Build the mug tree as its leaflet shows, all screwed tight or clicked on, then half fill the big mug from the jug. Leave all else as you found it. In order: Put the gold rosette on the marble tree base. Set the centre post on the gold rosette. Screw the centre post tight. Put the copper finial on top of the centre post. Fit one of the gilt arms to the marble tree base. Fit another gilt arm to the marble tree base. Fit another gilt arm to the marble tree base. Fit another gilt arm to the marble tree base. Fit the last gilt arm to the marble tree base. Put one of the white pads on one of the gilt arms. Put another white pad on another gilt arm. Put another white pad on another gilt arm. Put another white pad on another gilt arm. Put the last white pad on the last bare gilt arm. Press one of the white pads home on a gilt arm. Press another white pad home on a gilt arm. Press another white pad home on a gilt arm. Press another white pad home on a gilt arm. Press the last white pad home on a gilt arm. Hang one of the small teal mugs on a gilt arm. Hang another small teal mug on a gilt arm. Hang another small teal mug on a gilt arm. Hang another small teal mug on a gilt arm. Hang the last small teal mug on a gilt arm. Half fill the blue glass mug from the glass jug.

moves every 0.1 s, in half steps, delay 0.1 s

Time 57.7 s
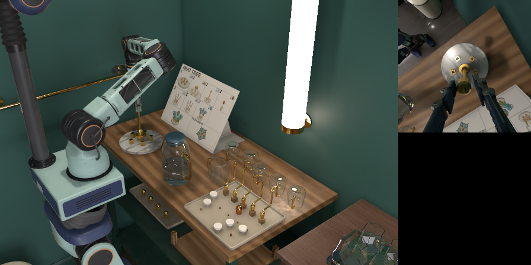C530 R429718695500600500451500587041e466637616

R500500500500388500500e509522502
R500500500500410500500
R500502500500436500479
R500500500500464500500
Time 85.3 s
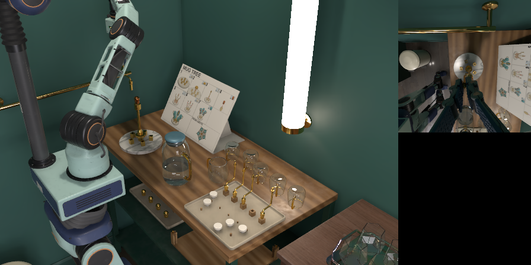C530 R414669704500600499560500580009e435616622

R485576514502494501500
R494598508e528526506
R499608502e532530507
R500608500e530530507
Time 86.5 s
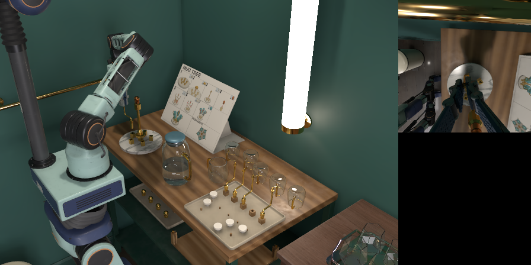C530 R411720707500600500557500582009e444631628

hold
hold
hold
R500510500
R498520499
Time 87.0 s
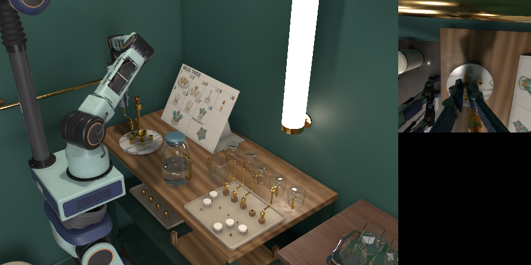C530 R411721707500600500557500582009e444632628

R498524499
R500520500
R500518500
R500514500e505512504
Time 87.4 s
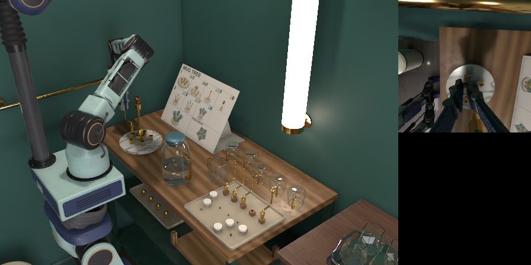C530 R411726707500600500557500582009e444633629

hold
hold
hold
hold
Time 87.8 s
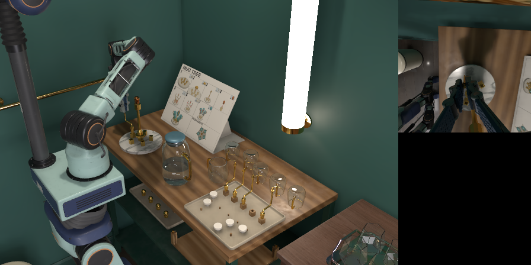C530 R411727707500600500557500582009e445635629

R500512500
R500522500
R500522500
R500516500500498500515
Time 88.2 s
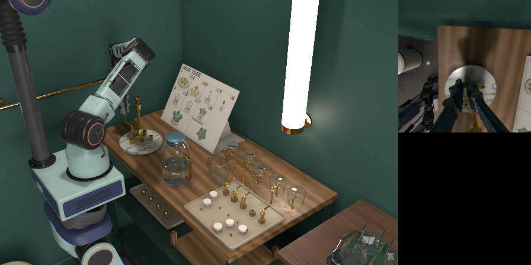C530 R411730707500600500557500582009e445636630

hold
hold
hold
hold
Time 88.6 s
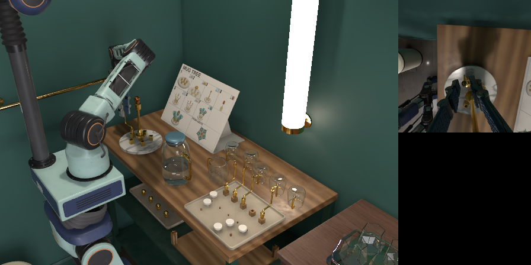C530 R411731707500600500556500583024e445637630

hold
R500486500
R500468500
R501442498
R505418496500502500500
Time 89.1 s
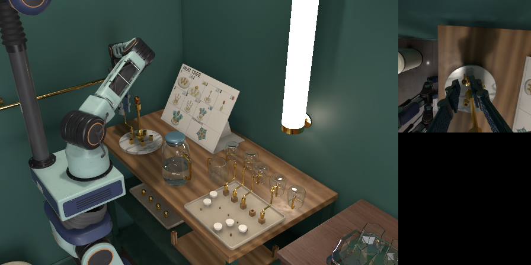C530 R411727707500600500556500583024e445633628

R514400488500504500500e505454474
R524394478498504499500e511450466
R536400465498506499500e519446454
R547410453500508500500e529446444
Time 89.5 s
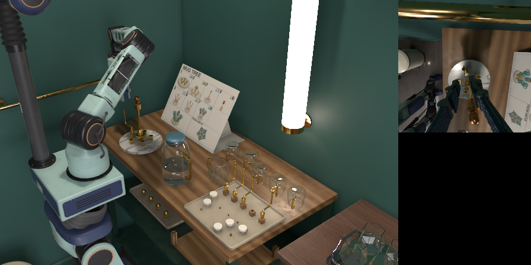C530 R415705703501600500559499581024e447622621

R567422437499512502500
R581438425499514502500
R592456416497516500500
R597472410497518500500e542458404
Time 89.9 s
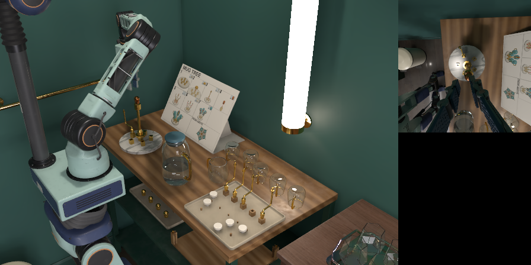C530 R428691691500600501565499576024e454612607

R601488408496518502500
R603498405496518502500
R599504407499518502500
R599508407497518500500e522482410
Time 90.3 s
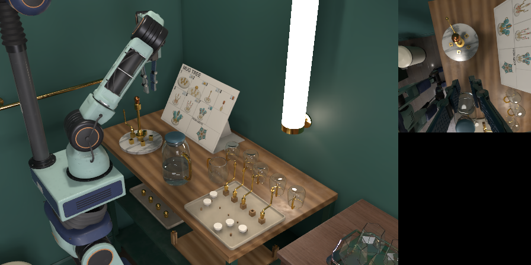C530 R452687669499600500575501566024e463602580

R602512406497518500500e521490416
R601514408497518500500e514492421
R599516407497518500500e511496426
R599518407497518500500e510500430
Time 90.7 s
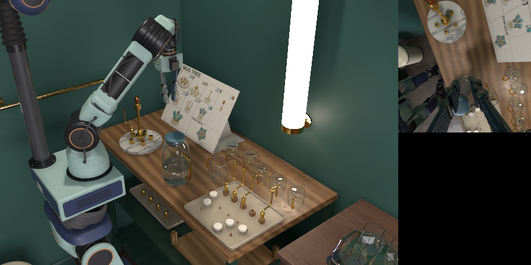C530 R472689652499600500583501556024e466600566

R600522410497518500500e511504436
R599526411498516499500e511508441
R598528408498516499500e512514444
R597530410498518499500e514518451
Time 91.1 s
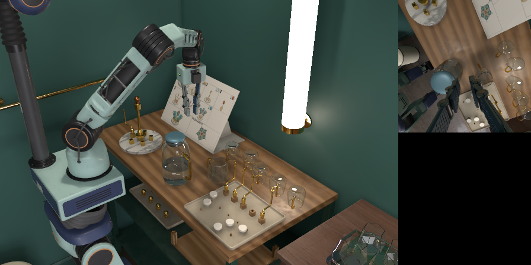C530 R496695629498600499590502544024e469602548

R597532410497518500500
R597536410497516500500
R596538412498516499500
R596540412498518499500e526536462
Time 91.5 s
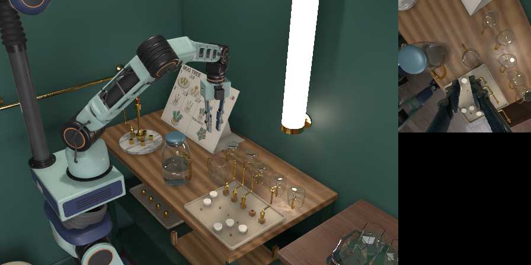C530 R517702609497600498595504531024e473607540

R595544413498518499500e531544465
R593550415498516499500e529546472
R581550425498514499500e527544480
R567550440498512499500e525542486
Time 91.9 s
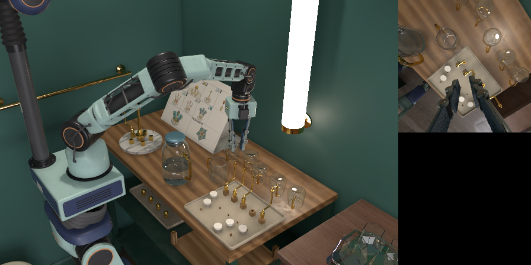C530 R538712590496600498598504519024e480618533

R545544459500508497500e520534490
R529540474500504497500
R514528488
R504518498
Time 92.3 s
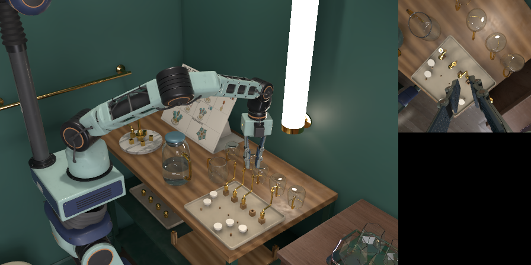C530 R546721582496600498599504514024e484623532

R500508500
hold
hold
hold
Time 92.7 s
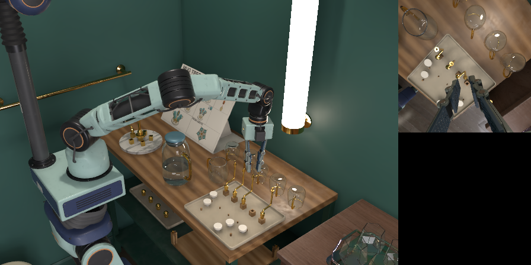C530 R547723582497600498599503514024e484624532

R502508501
R502518501500502500500
R500530500
R499538502
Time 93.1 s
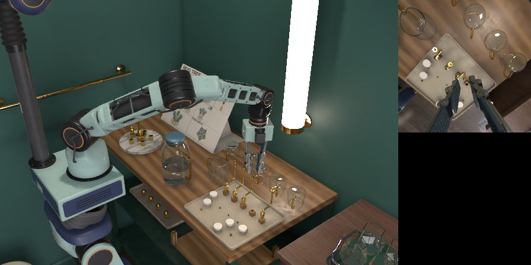C530 R547727582497600498599503513024e485626532

R499538502
R500532500
R500520500
R500512500
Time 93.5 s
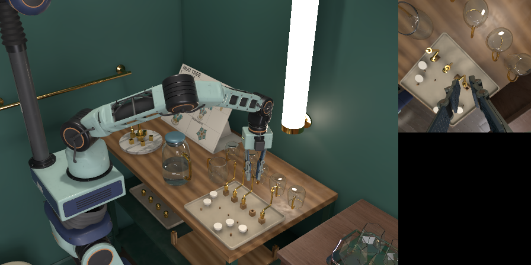C530 R547734582497600498599503513024e487629533

R500506500
hold
hold
R500500500500500500476
hold
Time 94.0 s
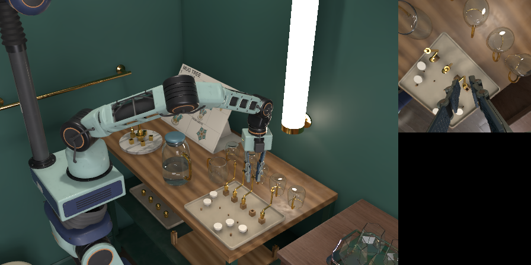C530 R547734582497600498599503513024e487629533

hold
hold
hold
hold
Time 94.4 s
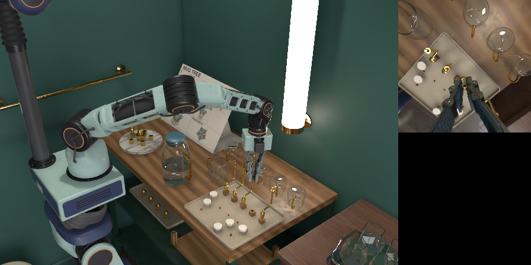C530 R547734582497600498599503513009e487629533

hold
hold
R502486501
R502470501
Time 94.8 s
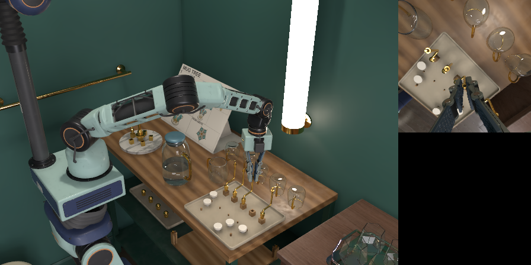C530 R547734582497600498599503513009e487629533

R502444501e488478496
R500422503e482468497
R501404506e478460503
R498396513e477460510
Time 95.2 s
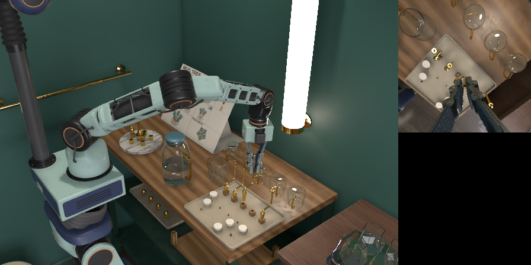C530 R547720583497600498599503513009e483622532

R493392522500498500500e478460516
R486398532500496500500e480464523
R480406547500494500500e483466530
R472414561499494502500e485470536
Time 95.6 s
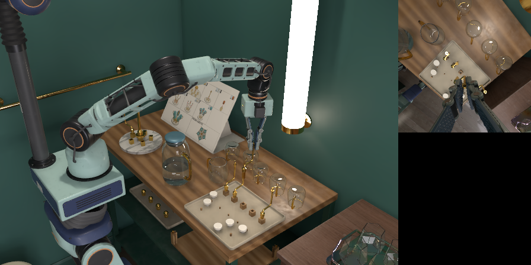C530 R545698588498600498599503515009e478614537

R460428580500492500500e488474543
R449446599500488500500e490478547
R442472609500488500500e496486552
R438492613500488500500e499494554
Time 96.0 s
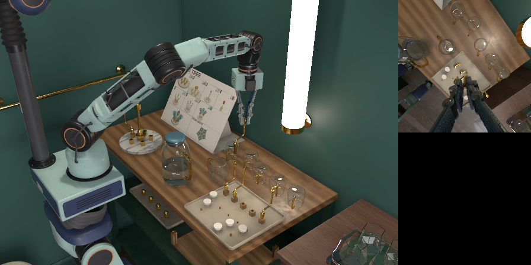C530 R537684604498600498598502521009e476609544

R436510612502486501500
R436518612503486500500
R432524611503486500500
R430524607501486498500e505512561
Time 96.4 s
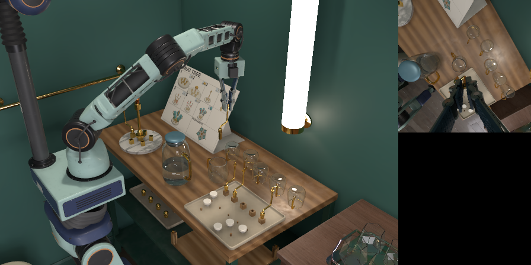C530 R521686632498600498595502532009e476609560

R426524607503488500500
R422524604503488500500
R420524600502486501500
R417522598500486500500e495522571
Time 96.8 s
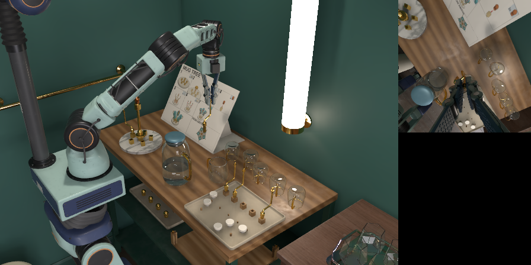C530 R505691655499600498591501541009e476612576

R415522594501488498500
R409524592503486500500
R406524590503486500500
R405524587503488500500
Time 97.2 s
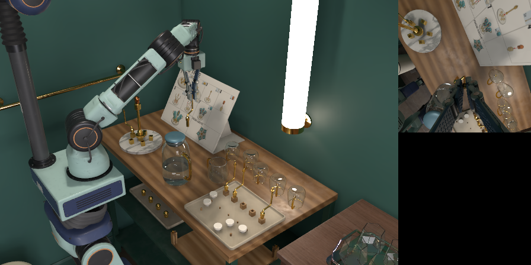C530 R485696675499600499586501551009e472617592

R401522586503488500500e469526574
R399524582501486498500e467532575
R399526579501486498500e461532576
R399528579503486500500
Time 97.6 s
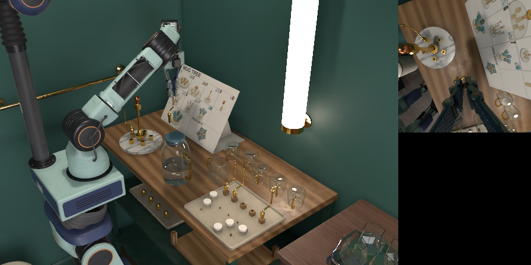C530 R466701691500600499582500558009e466621604

R403534577503488500500
R408538574502488501500
R421544563500490500500
R436546549503492500500
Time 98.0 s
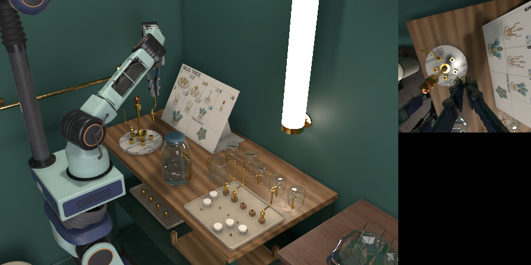C530 R445708708500600499576500565009e454630621

R459546532503494500500
R482540517e494530515
R496530505
R500518500
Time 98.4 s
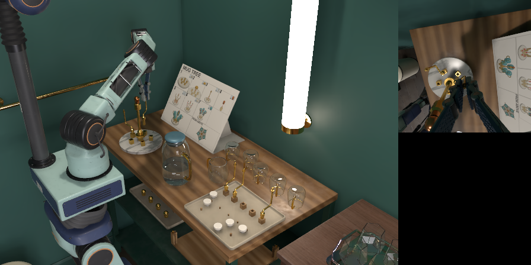C530 R435718715501600500573500569009e447638629

hold
R500502500
hold
hold
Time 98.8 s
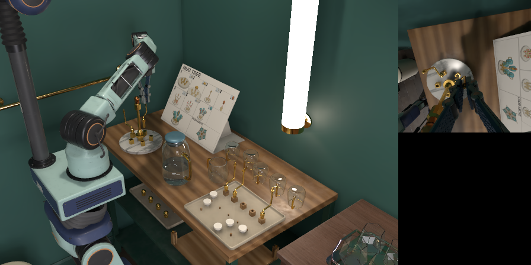C530 R435721715501600500573500568009e448639629

R501510498
R501520498500500503500
R501524498
R500520500
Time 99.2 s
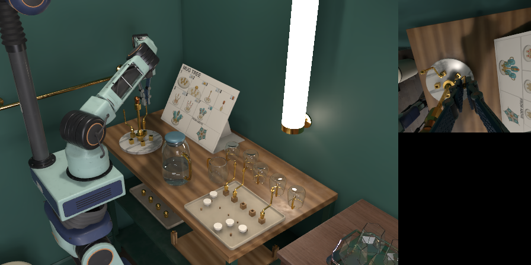C530 R435724715499600500573500568009e449641629

R500516500
R500512500
R500508500
hold
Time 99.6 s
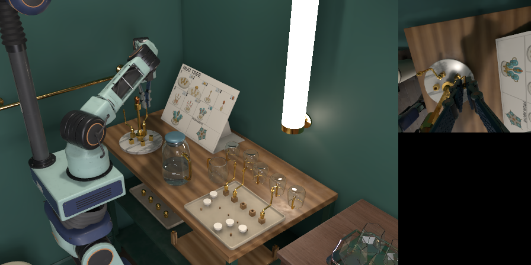C530 R435727715499600500573500568009e449642630

hold
hold
R500510500
R500520500
R500522500
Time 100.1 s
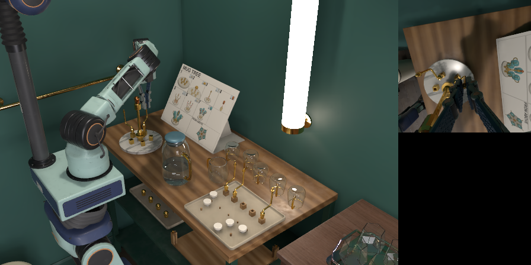C530 R435729715499600500573500568009e449643630

R500516500500500500515
hold
hold
hold
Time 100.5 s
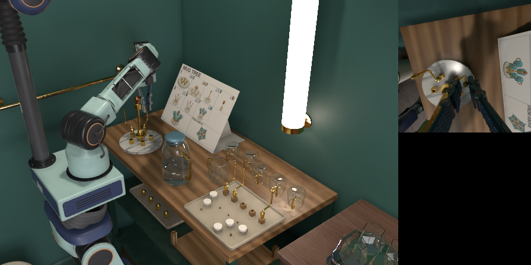C530 R435731715500600500573500568024e449644630

hold
hold
R500488500
R501474498
R507458490500502500500
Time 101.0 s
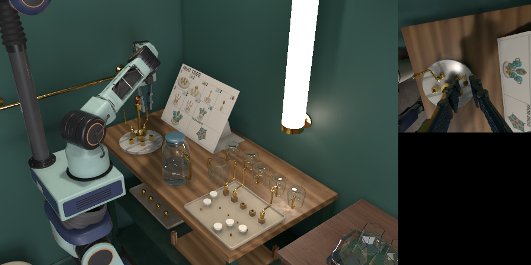C530 R435728715499600500573500568024e449642630

R517452480500504500500
R537454457500512500500e539456457
R556464432500518500500e557448437
R572472414499522502500e563444422
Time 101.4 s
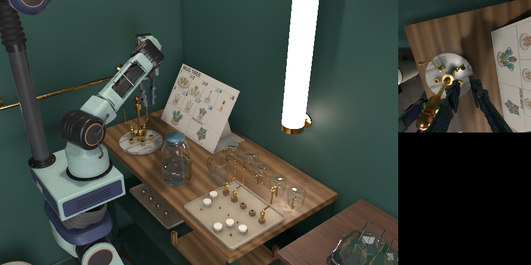C530 R441720708500600501577500564024e453635625

R576480405499524502500e559446414
R581486401497526500500e552450409
R582492399497526500500e544456411
R584494398497528500500e538460409
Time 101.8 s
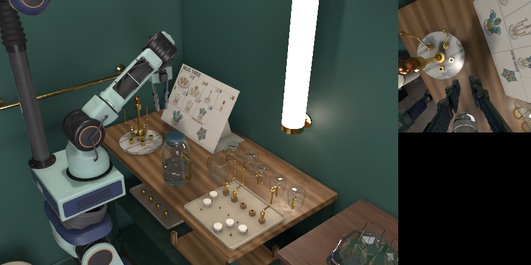C530 R458716688500600500588500548024e466623606

R584496398497526500500
R582496399498526503500
R582498399498526503500
R584498398497528500500e515478416
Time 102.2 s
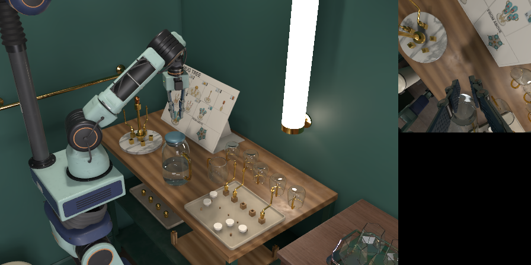C530 R479715663498600500596501527024e474613581

R584498398497528500500e513482420
R582498399497526500500e506484425
R582498399497526500500e503486430
R582498399497526500500e500490433
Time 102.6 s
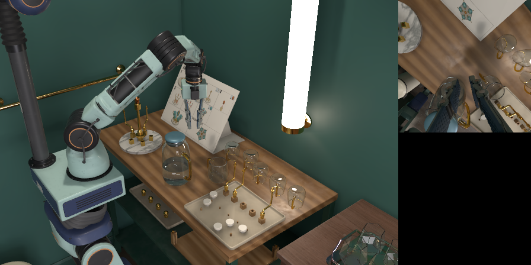C530 R497715641498600500600502507024e476609564

R585498399498526499500e499494437
R585498399498526499500e500498440
R582498399497526500500e501502446
R582498399497528500500e501504451
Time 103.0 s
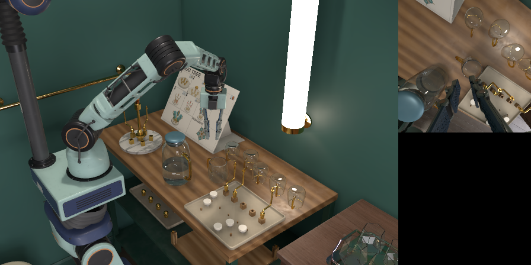C530 R516714618498600499599502487024e476609550

R584500398498528499500e502508454
R584500398498526499500e505512456
R582500399497526500500e509518462
R585500399497526500500e512522467
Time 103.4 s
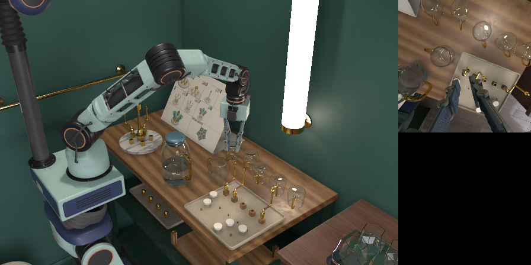C530 R534714596497600499594502467024e477612540

R584504401498526499500e515528469
R583508402497526498500e518532473
R580512403497526498500e521538478
R572518414498524499500
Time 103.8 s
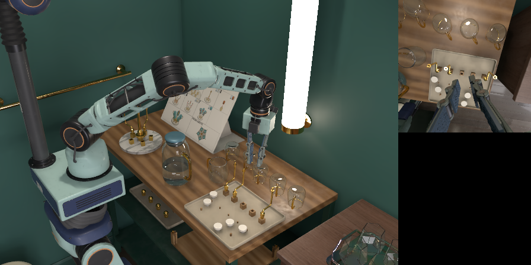C530 R552715574497600498586502449024e482619534

R558522429498518499500
R541526451498512499500
R527528470498508499500
R512524487
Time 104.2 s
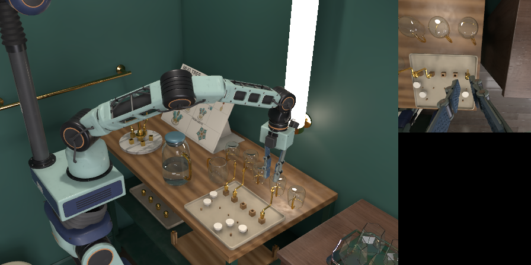C530 R561720563496600498581502441024e485626533

R504516495
R500508500
hold
hold
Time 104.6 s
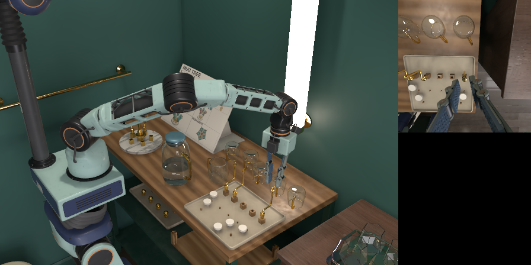C530 R562723562497600498580501440024e486628532

hold
R500506500498502499500
R500518500498504499500
R499530502
R497540500500502500500
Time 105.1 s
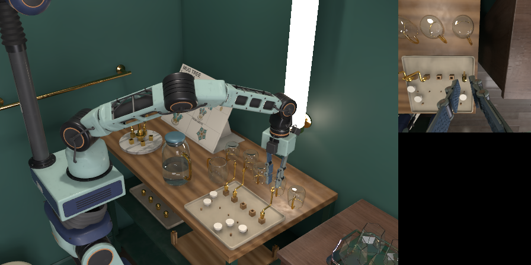C530 R562725562497600497579500439024e487628533

R498538499500502500500
R500532500
R500520500e505512494
R500512500
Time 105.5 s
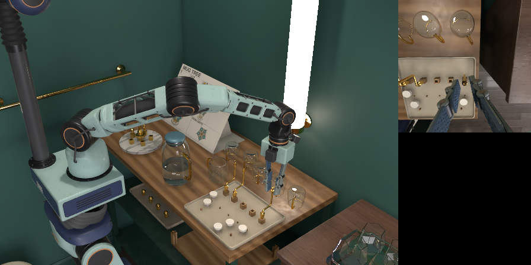C530 R562733562497600497578501438024e488631533

R500506500
hold
hold
R500500500500500500476
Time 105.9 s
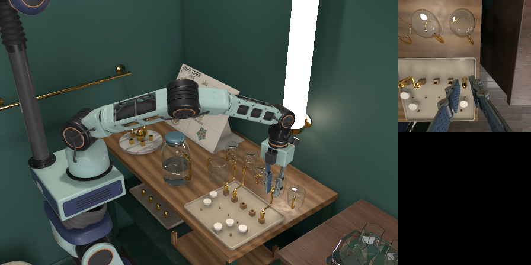C530 R562734562497600497578500438024e489633532

hold
hold
hold
hold
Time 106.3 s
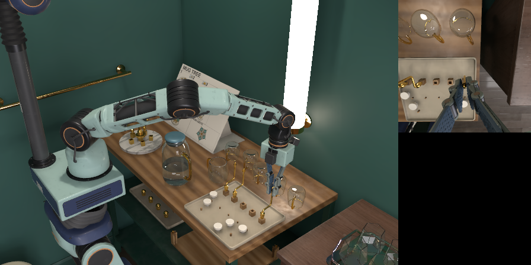C530 R562734562497600497578501438010e489633532

hold
hold
hold
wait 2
R500486500
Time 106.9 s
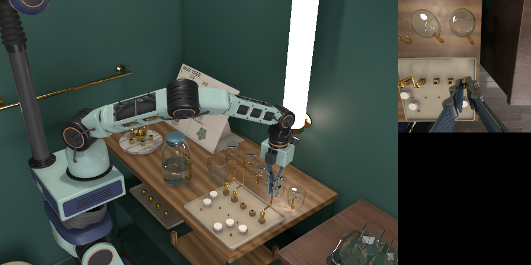C530 R562734562497600497579501438009e489633532

R502470501
R502442501
R502420504
R498400509500498500500
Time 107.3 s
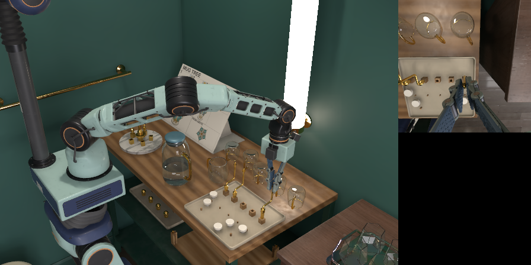C530 R562728562497600497578501438009e487630532

R492394514500494500500e478460506
R487394520500488500500
R480398527500482500500
R468404543502476501500
